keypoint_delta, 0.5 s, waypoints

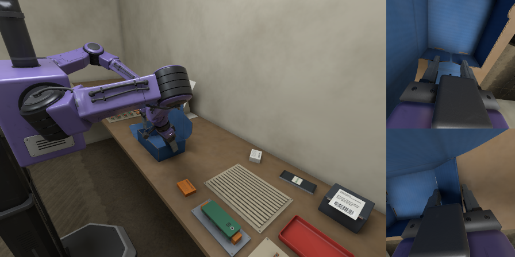R -82 510 778, 27 94 22, 62 0 -78, 54. L -221 482 944, 1 100 0, -78 1 -62, 53. Base. Camera 563, 2 46 89, 100 -5 0

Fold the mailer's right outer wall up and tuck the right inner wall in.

R494531480561474505519474559 L501504502495499497501501503 B500500500
